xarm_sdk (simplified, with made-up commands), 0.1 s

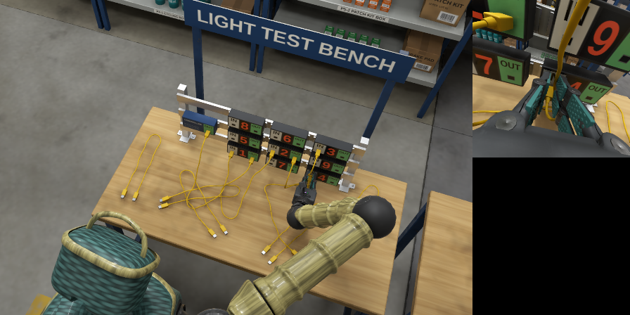R 807 -500 933, 93 -20 -32, -22 -98 -1, 15. Base. Camera -191 -265 2591, 54 4 -84, 11 -99 3
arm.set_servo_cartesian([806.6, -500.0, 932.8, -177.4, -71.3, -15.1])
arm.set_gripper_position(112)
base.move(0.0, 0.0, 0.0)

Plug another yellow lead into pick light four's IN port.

arm.set_servo_cartesian([818.3, -503.6, 932.4, -177.2, -72.6, -15.3])
arm.set_gripper_position(46)
base.move(0.2, 0.0, 0.0)
